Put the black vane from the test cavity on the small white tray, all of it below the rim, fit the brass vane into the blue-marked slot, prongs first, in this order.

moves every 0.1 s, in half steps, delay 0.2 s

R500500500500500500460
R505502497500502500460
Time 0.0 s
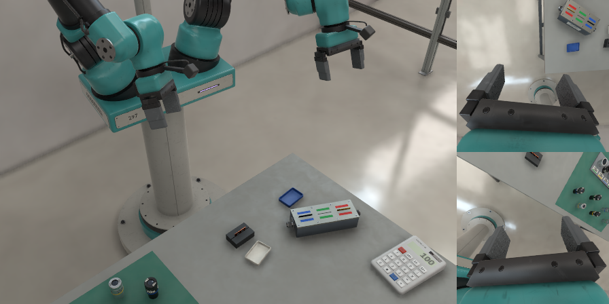C541 R461666472522593469479473406094 L570662514520592466411503455094

R515508494503504499460
R531516489504510499467
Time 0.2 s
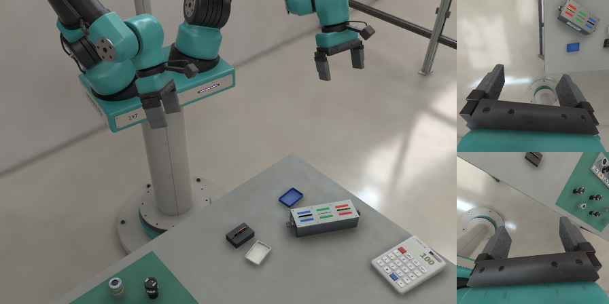C541 R461666471522593469478473406079 L570662514520592466411503455094

R550524483504516499500
R564530479505520497500
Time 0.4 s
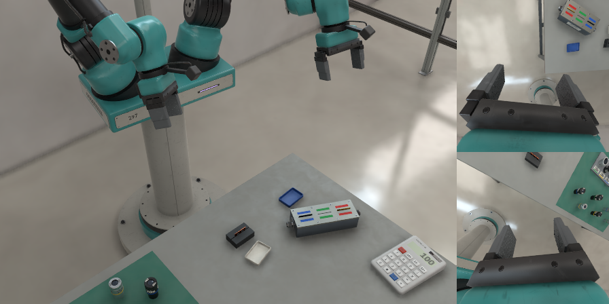C541 R464668470521593470475475406061 L570662514520592466411503455094

R569534476505524497500
R571536475503526497500
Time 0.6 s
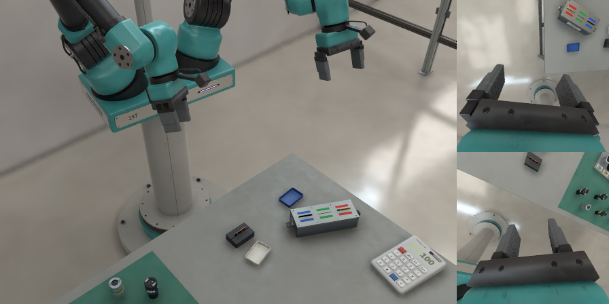C541 R471671468519593470468477408046 L570662514520592466411503455094

R574536474502526494500
R575534472502526494500
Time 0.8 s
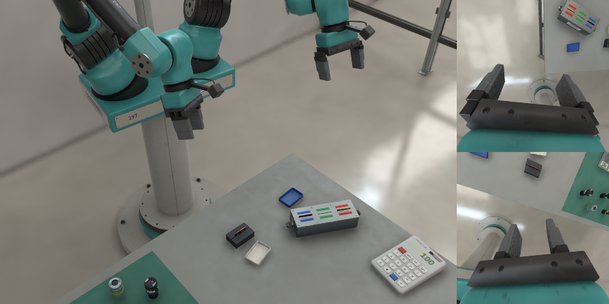C541 R479675465517594469458479412046 L570662514520592466411503455094

R575536472502528494500
R572536473500528494500
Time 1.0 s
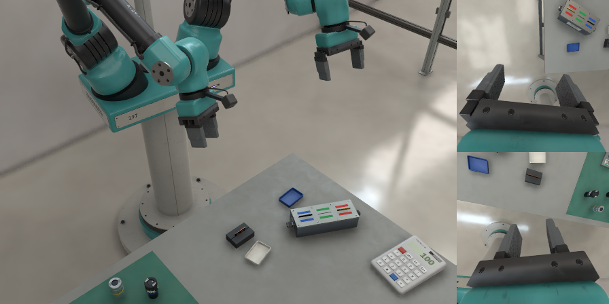C541 R487679462516594469449481416046 L570662514520592466411503455094

R574534474498528493500
R574534474498530493500
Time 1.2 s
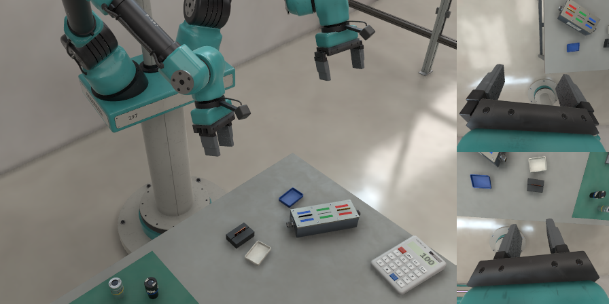C541 R495683459514593467440482422046 L570662514520592466411503455094

R572534473497530491500
R575536472496530488500
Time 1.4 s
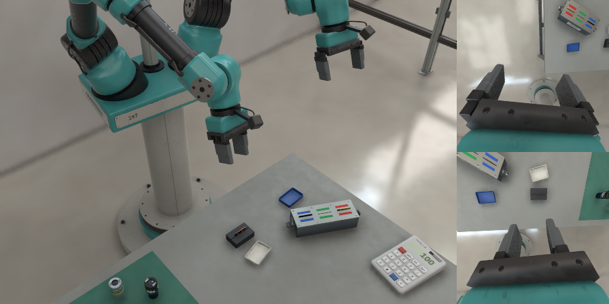C541 R504687456513593465431483430046 L570662514520592466411503455094

R575536472496532488500
R574534474496532488500
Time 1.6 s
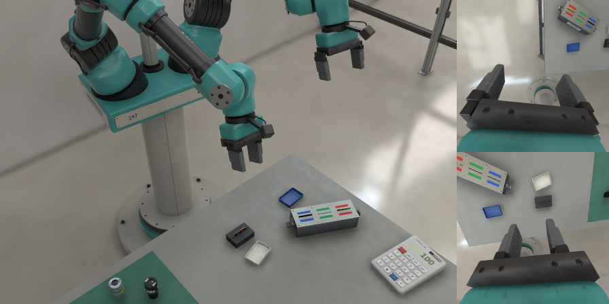C541 R512691453513592462422486439046 L570662514520592466411503455094

R574534474494532487500
R570536473494532487500
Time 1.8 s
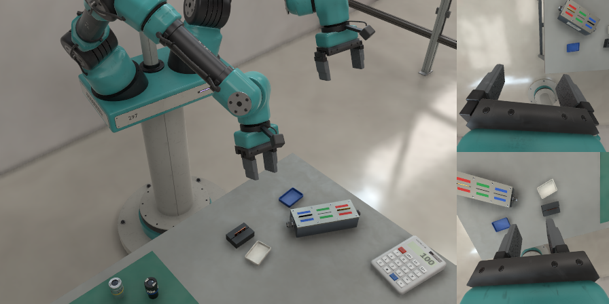C541 R520695451512591460415488449046 L570662514520592466411503455094

R568536474494530485500
R561538476494528485500
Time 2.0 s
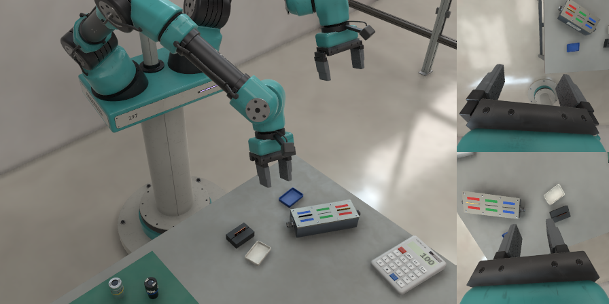C541 R528699448511589456409491460046 L570662514520592466411503455094

R556540478494528485500
R541540484497522491500
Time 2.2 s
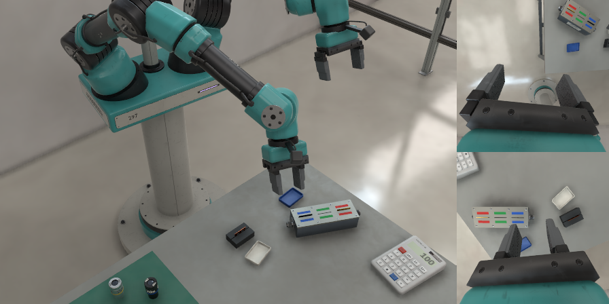C541 R535704445510588454405496471046 L570662514520592466411503455094

R527538490497512495500
R512526496499504497500
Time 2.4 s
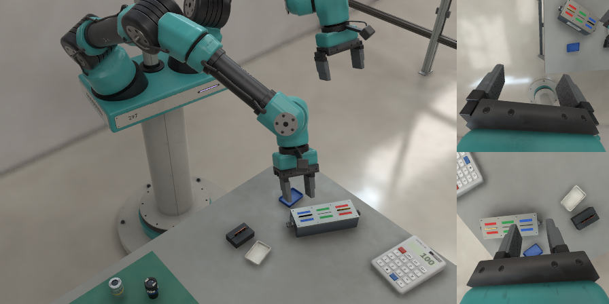C541 R539708443509587452402499479046 L570662514520592466411503455094

R504512499
hold
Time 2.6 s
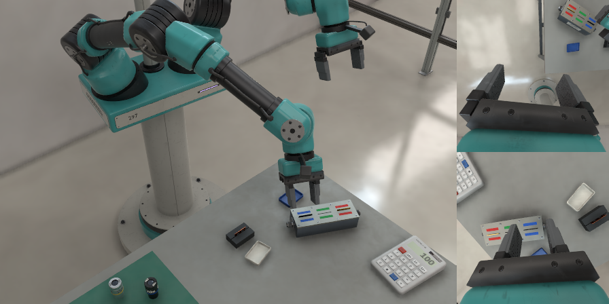C541 R541711443509587451402500481046 L570662514520592466411503455094

hold
hold
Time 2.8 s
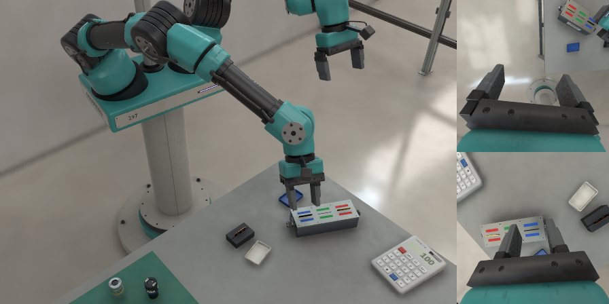C541 R541712443509587451402500481046 L570662514520592466411503455094

R503508499500500500497
R506518496
R510532495
R513538494
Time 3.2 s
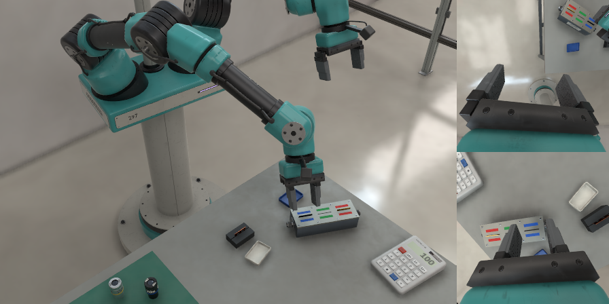C541 R542713443509587451402500481046 L570662514520592466411503455094

R510534495
R505524497
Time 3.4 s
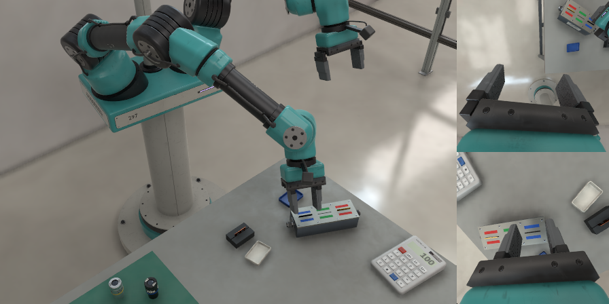C541 R543717442509587451402500481046 L570662514520592466411503455094

R500514500
hold
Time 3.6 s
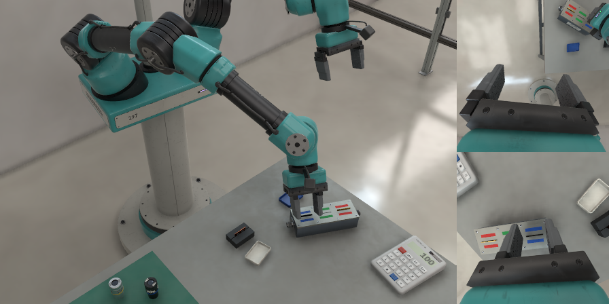C541 R544720441509587451402500481043 L570662514520592466411503455094

R500502500
hold
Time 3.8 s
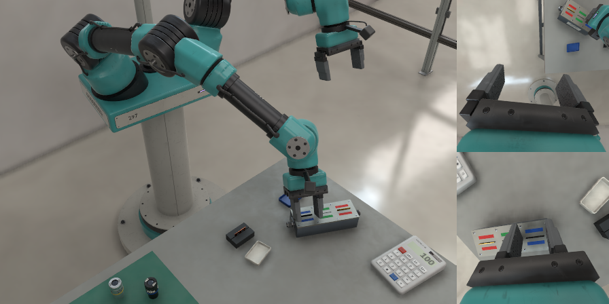C541 R544721441509587451402500481043 L570662514520592466411503455094

hold
hold
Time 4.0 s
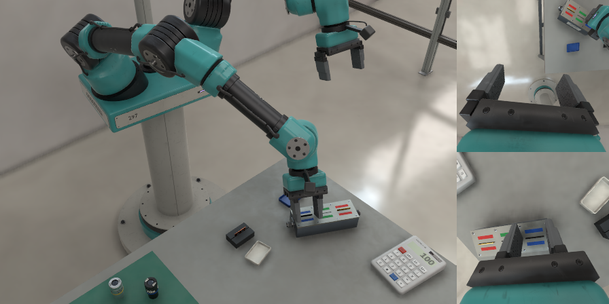C541 R544721441509587451402500481043 L570662514520592466411503455094

R500502500500502500500
R500502500500502500460
R500502500499500502460
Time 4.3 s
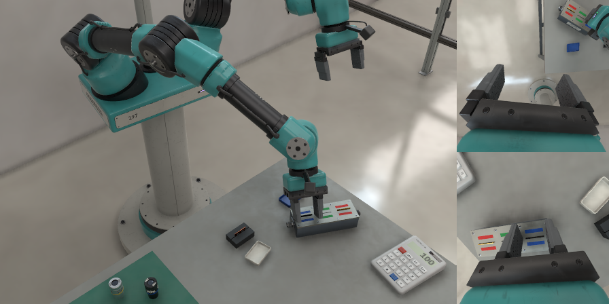C541 R544721441509587451402500482043 L570662514520592466411503455094

R500500500499500502460
R500500500500500500465
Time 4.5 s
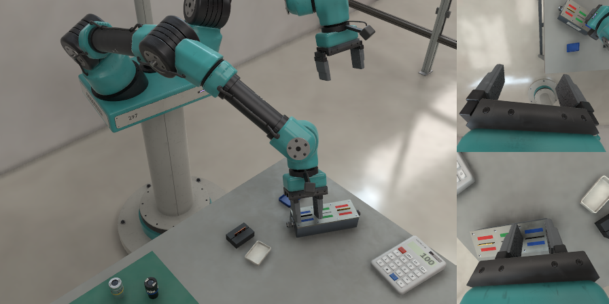C541 R544722441509587451402500482035 L570662514520592466411503455094

hold
hold
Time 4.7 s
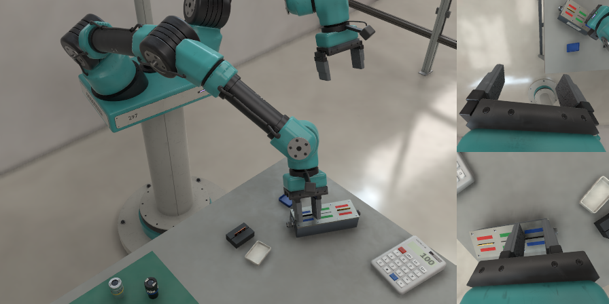C541 R544722441509587451402500482034 L570662514520592466411503455094

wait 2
R500498500
R498494499
R498488499
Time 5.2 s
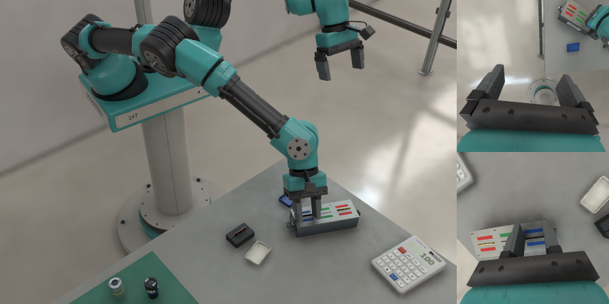C541 R544722441509587451402500482034 L570662514520592466411503455094

R498484499
R498476499
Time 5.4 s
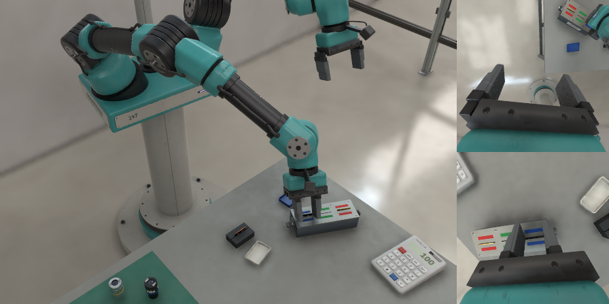C541 R544720441509587451402500482034 L570662514520592466411503455094

R496470499500498500500
R483474488504494501500
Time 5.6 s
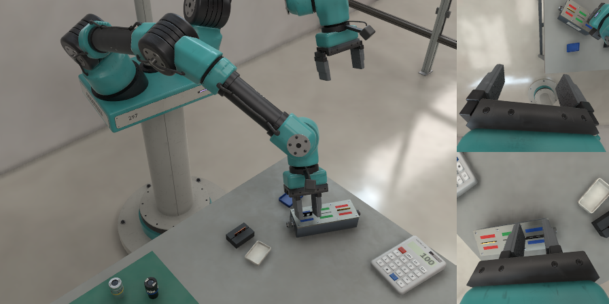C541 R544718441509587451402500482034 L570662514520592466411503455094

R470488477509488505500
R449500464514480509500
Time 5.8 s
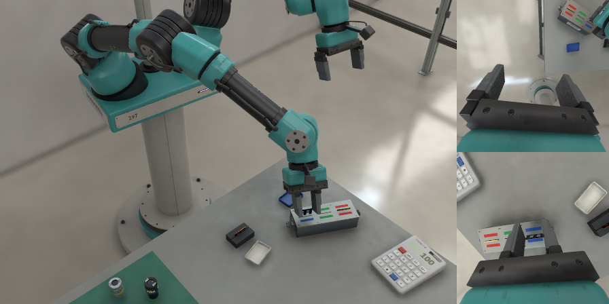C541 R542715440509587452402499480034 L570662514520592466411503455094

R437504456516474509500
R426508448520472511500
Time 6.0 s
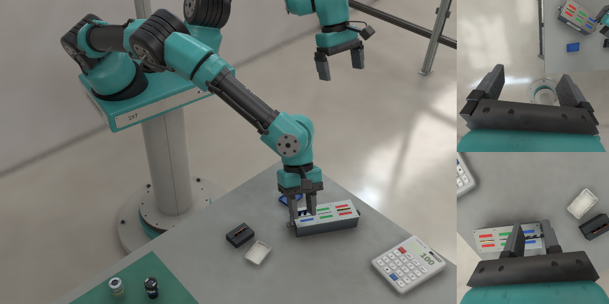C541 R537715437510590457404497473034 L570662514520592466411503455094

R428508449520472511500
R433506453518474508500
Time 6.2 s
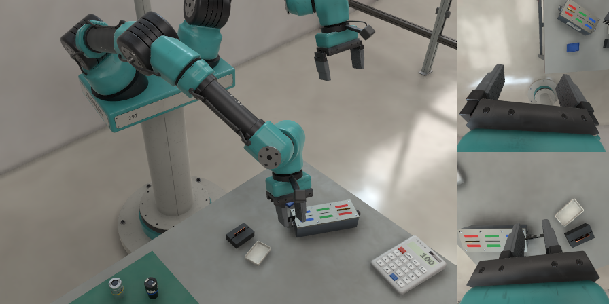C541 R529716431510593465407496463034 L570662514520592466411503455094

R443506462515478507500
R460504474511484506500
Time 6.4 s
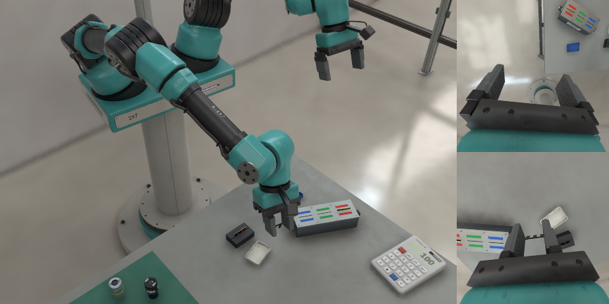C541 R522716426510596472412496453034 L570662514520592466411503455094

R476502484507490504500
hold
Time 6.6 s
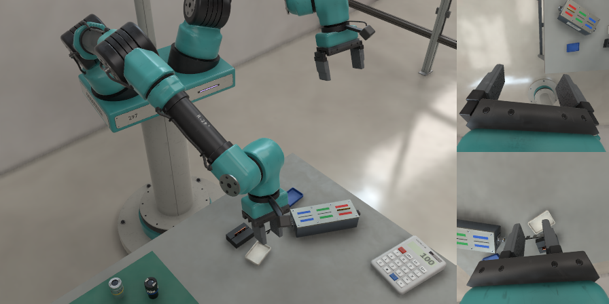C541 R517717423510597477415496447034 L570662514520592466411503455094

R497500497
hold
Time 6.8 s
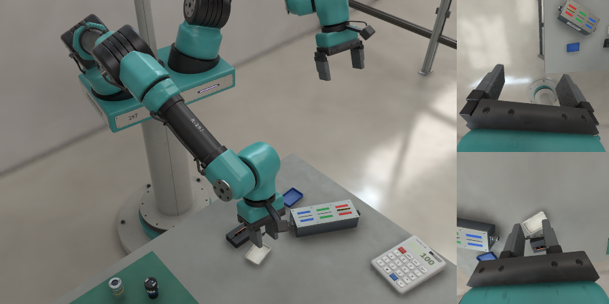C541 R515717422509597479416496446034 L570662514520592466411503455094

hold
R500506500502496501500
R500514500505490504500
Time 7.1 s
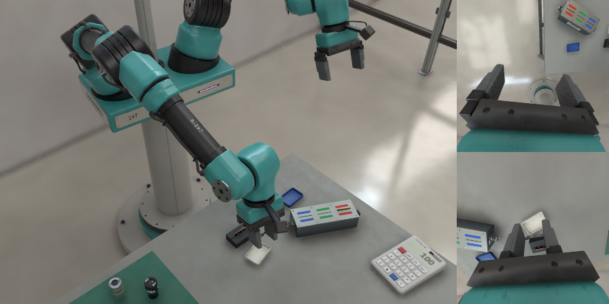C541 R515717422509597479416496446034 L570662514520592466411503455094

R502522501511484506500
R501530503514478509500
